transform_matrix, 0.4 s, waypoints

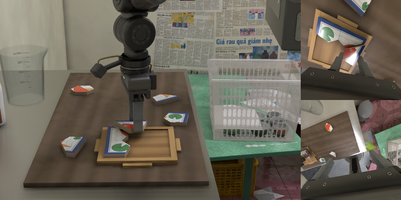R 524 -61 1253, 0 0 -100, 0 -100 0, 110. L 471 368 964, 0 0 -100, 30 -95 0, 44. Base. Camera 336 1394 1426, 9 -92 -37, -100 -10 -1
right matrix: 1.000 0.000 0.000 0.524 0.000 -1.000 -0.001 -0.061 0.000 0.001 -1.000 1.253; gripper: 0.110
left matrix: 0.954 0.300 -0.002 0.471 0.300 -0.954 0.000 0.368 -0.002 -0.001 -1.000 0.964; gripper: 0.044
base: 0.000 0.000 0.000

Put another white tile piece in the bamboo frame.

right matrix: 1.000 0.000 0.001 0.524 0.000 -1.000 -0.001 -0.061 0.001 0.001 -1.000 1.253
left matrix: 0.954 0.300 -0.002 0.471 0.300 -0.954 0.000 0.367 -0.001 -0.001 -1.000 0.954; gripper: 0.034
